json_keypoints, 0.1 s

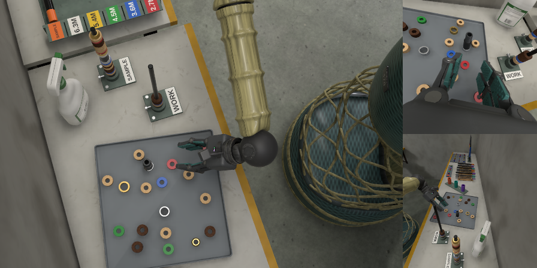R 665 199 94, 71 0 -71, 0 -100 0, 44. Camera 642 452 1371, -1 -24 -97, -100 -8 2
{"arm": {"points": [579.7, 199.1, 179.1, 664.7, 231.1, 94.4, 664.7, 167.4, 94.2]}}

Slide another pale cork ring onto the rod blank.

{"arm": {"points": [579.5, 226.8, 159.6, 664.5, 259.1, 75.1, 664.5, 195.4, 74.8]}}
